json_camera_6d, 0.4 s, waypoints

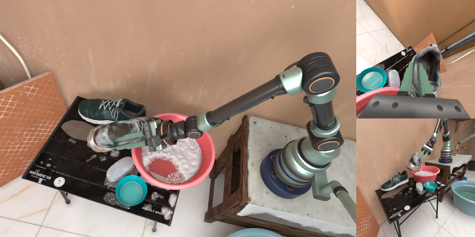R -171 74 726, -92 22 34, -24 -97 -2, 13. Camera 1401, 16 -56 -82
{"arm": {"position": [-0.171, 0.074, 0.726], "rotation": [-0.322, 0.098, -0.942, -0.237, -0.971, -0.019], "gripper": 0.013}}

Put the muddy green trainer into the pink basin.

{"arm": {"position": [-0.093, 0.078, 0.791], "rotation": [-0.356, -0.241, -0.903, -0.045, -0.961, 0.274], "gripper": 0.009}}
